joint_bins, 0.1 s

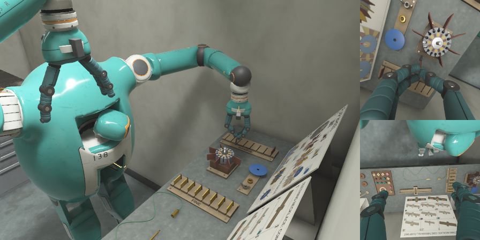R joints 119 63 -45 114 135 -115 5, 270 -140 436, 0 1 -100, 0 100 1, 126, tips 0 -75 146, 12 74 147, -12 74 147. L joints 44 89 -31 113 -90 89 -122, 396 400 124, 3 1 -100, -93 -37 -3, 0, tips 0 6 144, 12 -6 146, -12 -7 146. Torso joints 473. Base. Camera 742 -399 660, -54 69 -48, 79 61 -2

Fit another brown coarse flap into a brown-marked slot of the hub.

128 128 128 128 128 128 128 255 128 128 128 128 128 128 128 128 128 125 130 129 133 128 124 111 0 128 128 128 128 128 128 128 128 128 128 128 128 128
